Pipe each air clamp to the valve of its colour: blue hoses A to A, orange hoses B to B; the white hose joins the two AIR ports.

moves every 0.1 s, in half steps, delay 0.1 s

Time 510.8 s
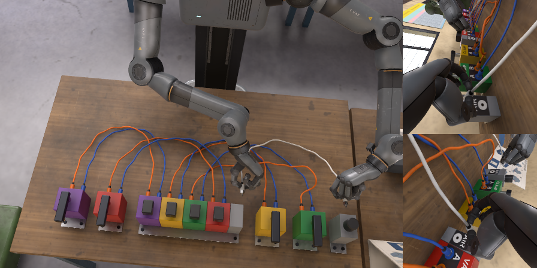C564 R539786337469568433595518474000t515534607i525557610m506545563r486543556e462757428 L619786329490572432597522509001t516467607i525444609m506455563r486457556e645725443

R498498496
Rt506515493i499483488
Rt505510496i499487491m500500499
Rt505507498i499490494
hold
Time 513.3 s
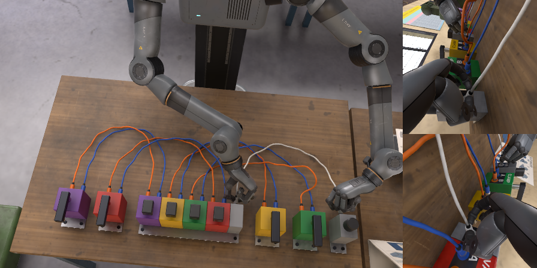C564 R535797329471569434596517476001t517533608i525556609m506545563r486543556e463755426 L618797322488573432597522506002t517467607i525443608m506455563r486457556e636734433

Rt504522488i499480484 L501498496t504483492i499517488
R498502493500496500500t506530480i498473475 L499500494500498500500t506474484i498525479m500500501r500500501
R496502492500492500500t506531479i498473474 L497500490500496500500t506471482i498527476
R497504488t506532479i498472474 L497500488t507470481i498528475
R498504483 L495500484i498528474
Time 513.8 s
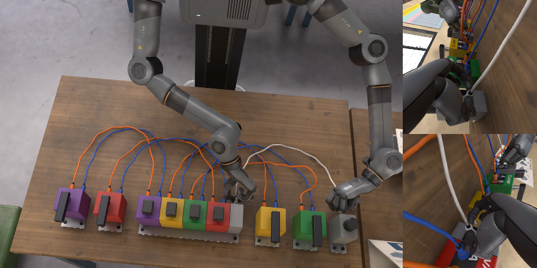C564 R535797329473569433596517479001t516533608i525557609m506545563r486543556e462754426 L619797322490573432597522508001t515467607i525443609m506455564r486457557e636735433

R501504483 L495500484m500500499r500500499
Lt509471481
Rt510532477
R499502489 L494498485
hold
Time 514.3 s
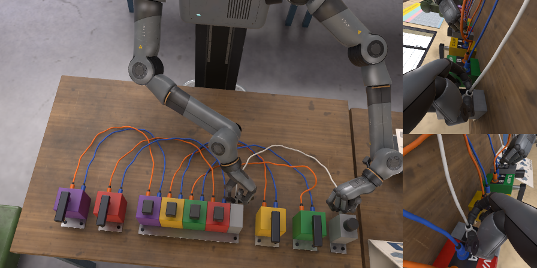C564 R535797328473569433596517479001t513533608i525556609m506545563r486543556e463754425 L619798322490573432597522508000t513465606i525443609m506455563r486457556e635735433

R499504489
hold
hold
hold
hold
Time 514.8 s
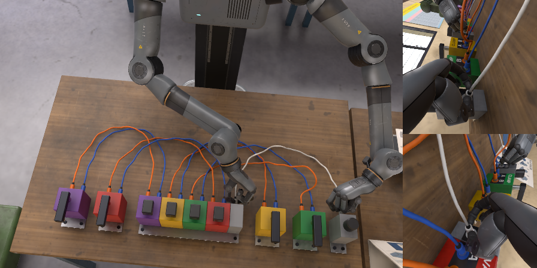C564 R535797327473569433596517479000t512534608i525556608m506545563r486543556e463754425 L619798322490573432597522509000t513465606i525443609m506455563r486457556e635735433

hold
Rt512532476 Lt510471482i498529473
L493498487
hold
R501504493499500502500 L494498485499500502500
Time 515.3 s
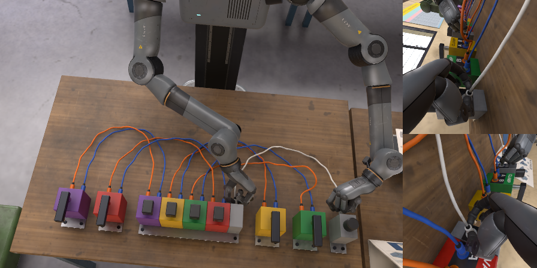C564 R534797327473569433596517479000t512533609i525556608m506545563r486543556e463754425 L619798322490573432597522509000t513465606i525443609m506455563r486457556e635735433

R503504490501504508500 L492500484499494502500
R504506488502508514500 L492500481500488500500
R502508484501506511500 L491500475
R502510478501502506500t512532475i498473476 L491500470
R498510476 L492500468t510471481i498528475
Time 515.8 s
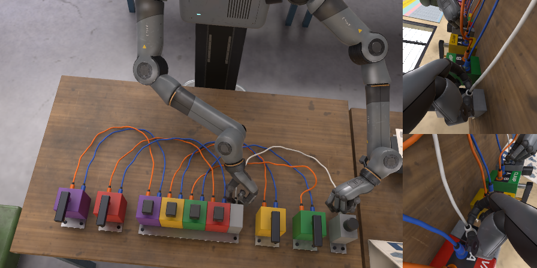C564 R535797327465566434594524475001t513533609i525556608m506545563r486543556e466753424 L619798321494573432597521514000t513465606i525443609m506455563r486457556e636735434

R496510479 L492500474499500502500
R499510489 L495500484
R500508497 L496498492
R500508500 L496498495
hold
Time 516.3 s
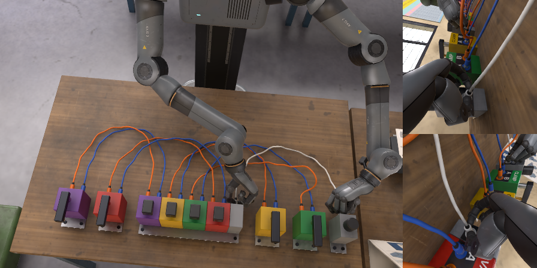C564 R535797326465566434594524475001t514533609i525555608m506545563r486543556e467753424 L618798320493572431597522514000t513465606i525443609m506455563r486457556e636735434

hold
R498504499 L496498495500500500500
R500502500 L496498499
R500502503 L496498502
R501502506 L496498505500500500500
L496498505
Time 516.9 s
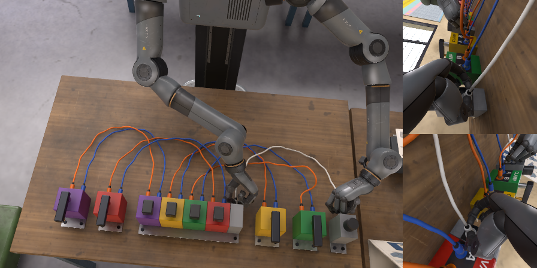C564 R535797326465566434594524475001t514533609i525556608m506545563r486543556e466753424 L619798320494572431596522514000t513464606i525443609m506455563r486457556e637735435

R501502506 L496498505
hold
hold
Rt505519490i499484490 Lt506485492i499517489
Rt501500500i500499500 Lt500501500i500501500
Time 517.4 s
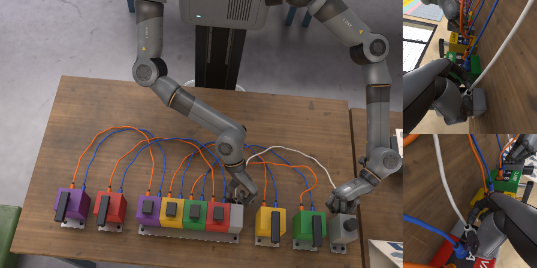C564 R535797327465566434594524475001t513533609i525556608m506545563r486543556e466753424 L619798321494572431596522515000t512463606i525443609m506455563r486457556e637735435

Rt500499500i500501500 Li500499500
Rt500498500i500502500 L498498503t500501500i500498500
Rt500498500i500503500 Lt501501499i500498499
Rt501498500i500504500 Lt501502499i500497499
Rt503493499i501508500m500499504r500499504 Lt503508500i501492499m500501504r500501504
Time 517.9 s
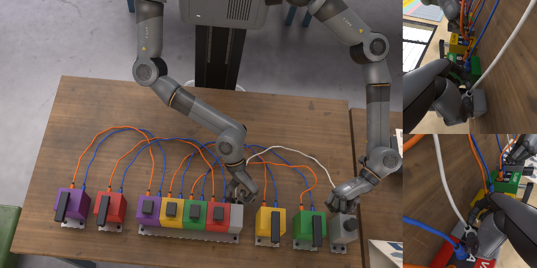C564 R535797327465567434594524475003t513531609i525557609m506545563r486543556e466753424 L618798321494572431596522515001t511466607i525442610m506455563r486457556e637735436

Rt504490499i501510500m500498507r500499505 Lt505513503i501491500m500500506r500503506
Rt504492498m500498507r500499505 Lt504508501m500500506r500502507
Rt502498499m500500506r500499505 Lt503503500m500500506r500501506
Rt501502499m500501505r500499505 Lm500500505r500500504
Rr500499504 Lt501499500m500501505r500500503
